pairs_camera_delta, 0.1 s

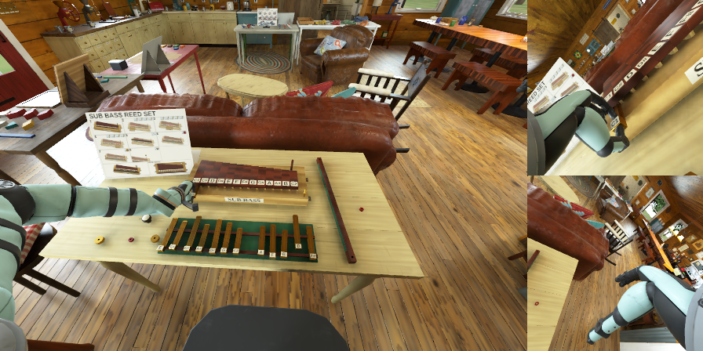R 477 -137 322, 0 69 73, 53 -62 58, 81, tips 13 -10 103, 18 89 104, 3 90 105. L -285 80 743, -1 48 88, 3 88 -48, 7, tips 15 -24 91, 15 -52 92, 5 -37 53. Base. Camera 1449, 0 -69 -73

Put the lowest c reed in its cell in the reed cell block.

R: position x=+0 y=+0 z=+0 | L: position x=+1 y=-6 z=-3 rotation rx=+6.0 ry=+1.3 rz=+1.5 grip=+4 thumb thumb_x=+0 thumb_y=+3 thumb_z=+0 index index_x=+0 index_y=-3 index_z=+0 middle middle_x=+0 middle_y=+1 middle_z=+0 | base forward=+0 left=+0 turn_left=+0.0
